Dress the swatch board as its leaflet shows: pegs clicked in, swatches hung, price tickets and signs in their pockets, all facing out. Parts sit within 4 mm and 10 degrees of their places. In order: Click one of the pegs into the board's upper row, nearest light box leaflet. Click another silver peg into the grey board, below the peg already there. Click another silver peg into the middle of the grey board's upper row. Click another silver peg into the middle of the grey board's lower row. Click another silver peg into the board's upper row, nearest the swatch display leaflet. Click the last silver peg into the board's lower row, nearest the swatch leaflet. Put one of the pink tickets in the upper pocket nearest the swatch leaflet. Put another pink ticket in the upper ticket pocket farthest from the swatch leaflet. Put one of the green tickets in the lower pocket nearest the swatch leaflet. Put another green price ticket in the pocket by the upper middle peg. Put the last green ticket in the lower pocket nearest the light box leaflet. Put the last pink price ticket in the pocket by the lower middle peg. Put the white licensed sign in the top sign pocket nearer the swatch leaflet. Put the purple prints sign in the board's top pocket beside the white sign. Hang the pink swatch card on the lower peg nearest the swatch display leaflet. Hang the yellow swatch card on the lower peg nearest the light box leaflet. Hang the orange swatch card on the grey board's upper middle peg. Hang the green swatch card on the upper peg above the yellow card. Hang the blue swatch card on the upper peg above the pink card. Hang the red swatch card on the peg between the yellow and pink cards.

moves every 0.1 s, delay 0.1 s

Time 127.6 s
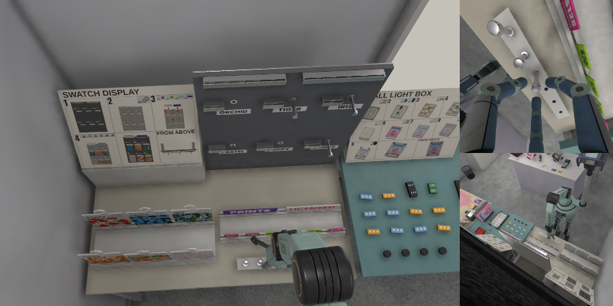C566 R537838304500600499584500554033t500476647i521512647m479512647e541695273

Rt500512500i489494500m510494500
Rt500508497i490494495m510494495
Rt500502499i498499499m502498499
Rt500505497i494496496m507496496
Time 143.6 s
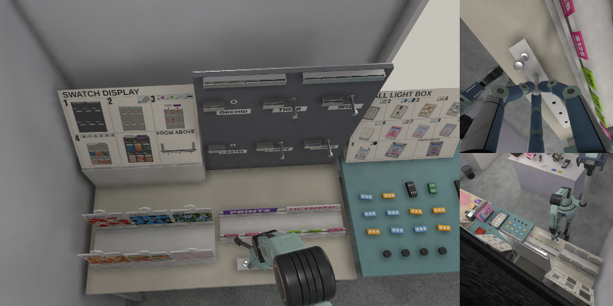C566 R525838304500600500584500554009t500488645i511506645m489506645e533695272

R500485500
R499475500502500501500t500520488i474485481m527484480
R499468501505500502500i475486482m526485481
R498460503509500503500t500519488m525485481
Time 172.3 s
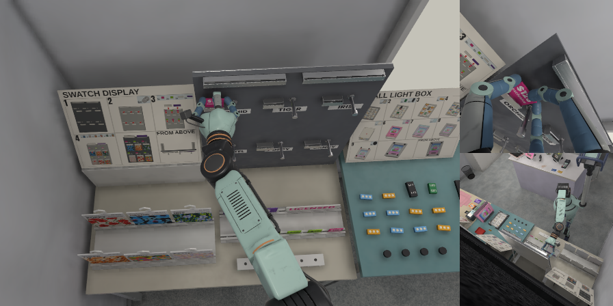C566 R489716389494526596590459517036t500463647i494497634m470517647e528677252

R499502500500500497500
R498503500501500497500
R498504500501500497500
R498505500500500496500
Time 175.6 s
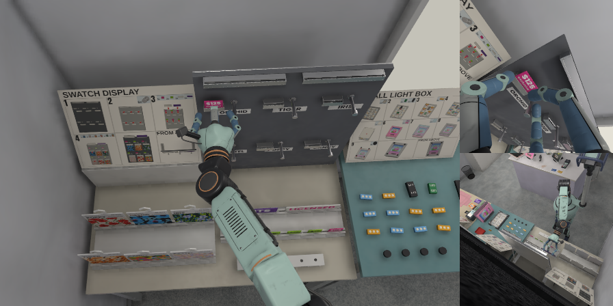C566 R489717375495525597586451517050t500451647i494497634m462522647e530669242

R511529461501501500500
R512536466
R513541471
R514544474501500500500
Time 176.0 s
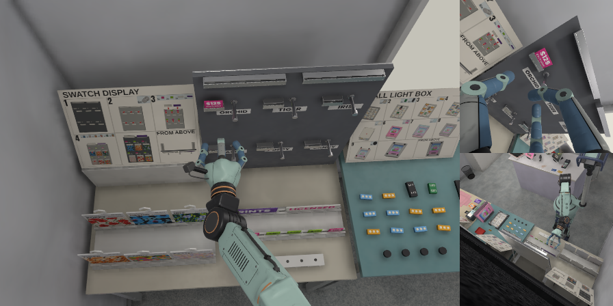C566 R494731359496524597586451516050t500451647i494497634m462522647e532666236

R514546476
R514546478
R514547480501500500500
R513546482
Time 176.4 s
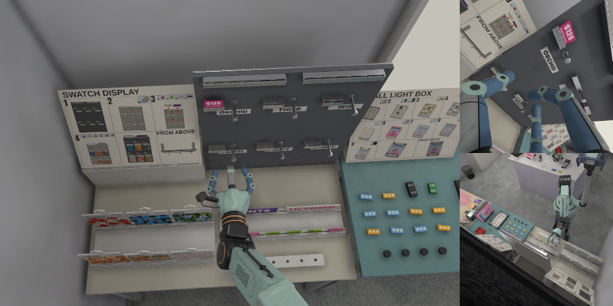C566 R500751348496523597586451515050t500451647i494497634m462522647e530670242

R513548483
R513547484501501500500
R514548484
R513547486501500500500
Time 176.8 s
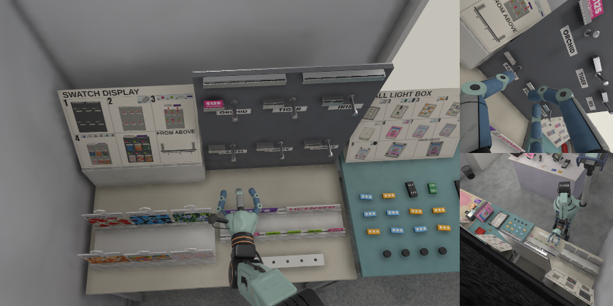C566 R506772341496521598586451514050t500451647i494497634m462522647e524679254

R512548486501500500500
R512548486501500500500
R512550487501500500500
R511549488501500500500
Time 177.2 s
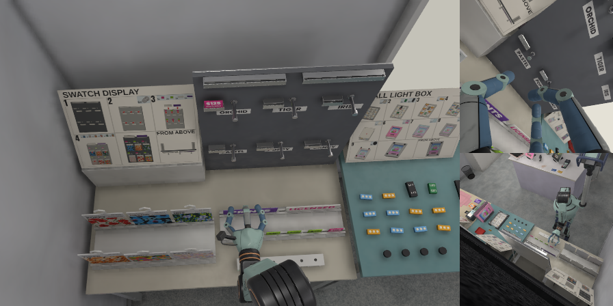C566 R511793335496520598586451514050t500451647i494497634m462522647e519697269

R510550489501500500500
R509550490502500500500
R508551491
R506549493
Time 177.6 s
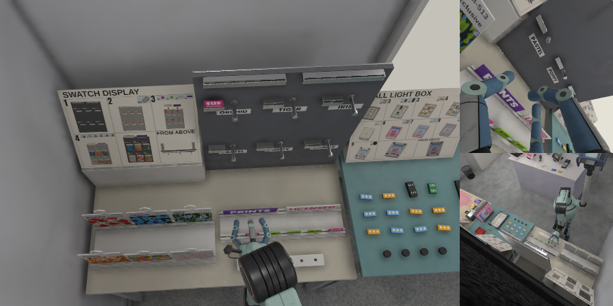C566 R515816330496518598586451513050t500451647i494497634m462522647e517721280

R504547494
R503539496
R501529498
R500519500
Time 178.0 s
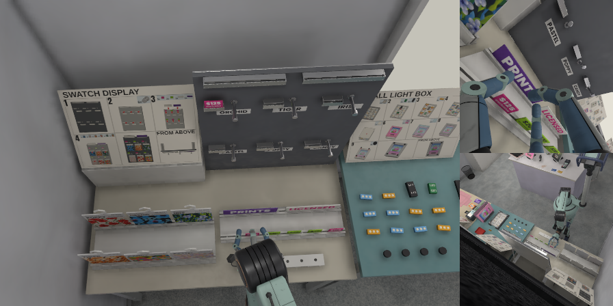C566 R517835328496517598586451512050t500451647i494497634m462522647e516740284

R500510500
hold
hold
hold
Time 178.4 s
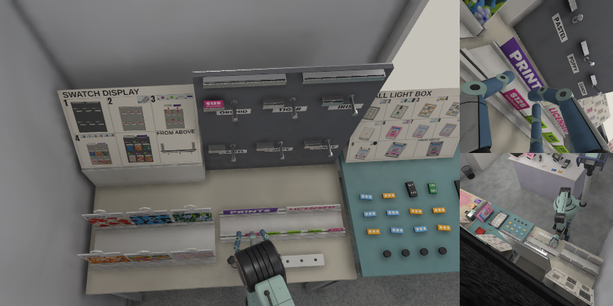C566 R517838328496518598586451513050t500451647i494497634m462522647e516742284

hold
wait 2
R503505499
R505509498
R504510499501500500500
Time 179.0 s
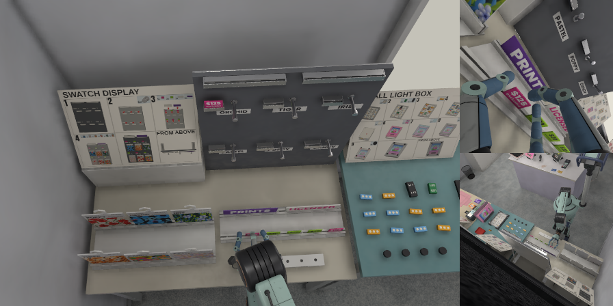C566 R518840328496518598586451513050t500451647i494497634m462522647e517744284

R502509500
R500506500
R500502500
hold
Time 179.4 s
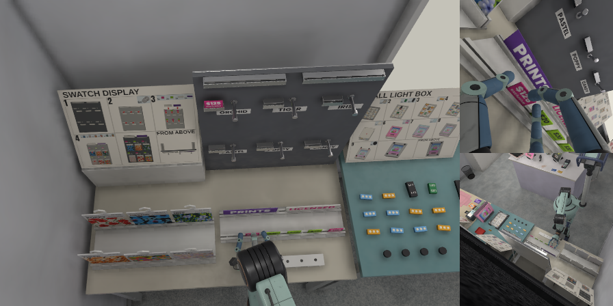C566 R519843328496517598586451512050t500451647i494497634m462522647e517748285

hold
Rt500511500m508495500
hold
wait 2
Rm502499500
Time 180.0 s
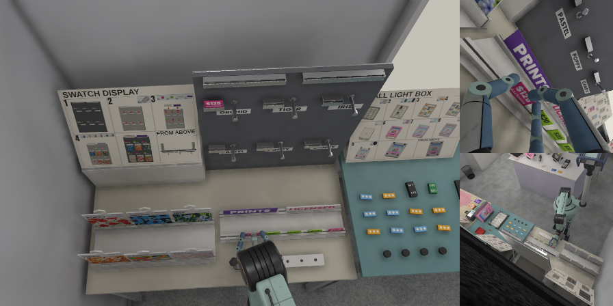C566 R519843328496517598586451512038t500461647i494497634m469518647e517748285

Rt500502499m503498499
Rt500503499m504497499
Rt500504499m505497498
Rt500505499m505496498
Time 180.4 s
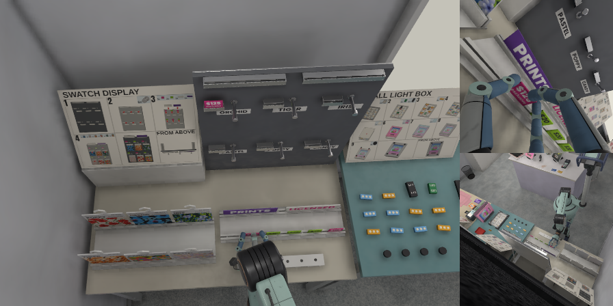C566 R519843328496517598586451512037t500462646i494497634m470518647e517748285

Rt500505500
Rt500505500m503494499
hold
R500499500
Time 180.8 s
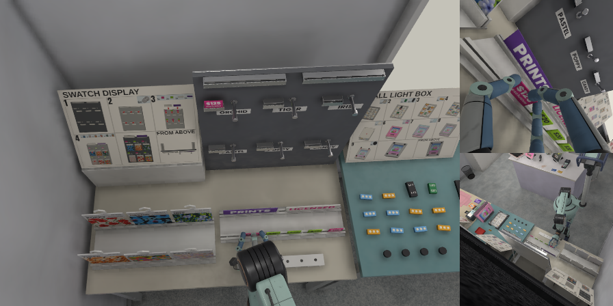C566 R519843328496517598586451512036t500463647i494497634m472518646e517748285

R500493500
R500485500
R501474501
R503465502
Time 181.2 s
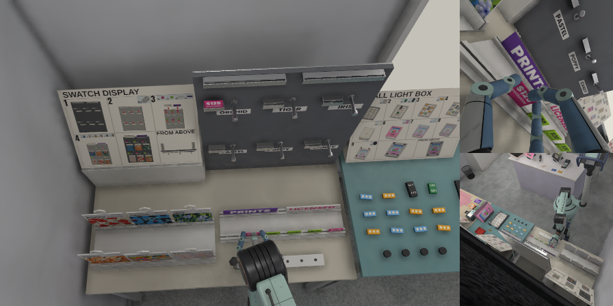C566 R519838328496517598586451512036t500463647i494497634m471517646e517741285

R507455505
R510451507500500501500
R513449509
R515451511500500501500
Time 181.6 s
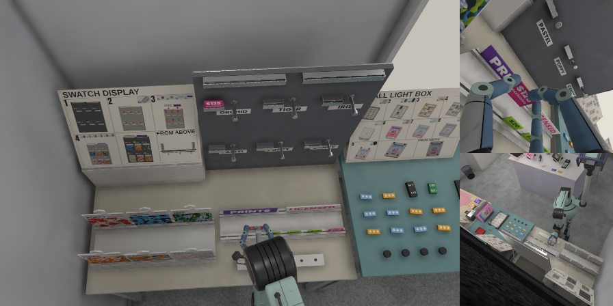C566 R522818330495517598587452513036t500463647i494497634m471517646e524719282

R518449512
R519451513500500501500
R519453514
R520452515500500501500
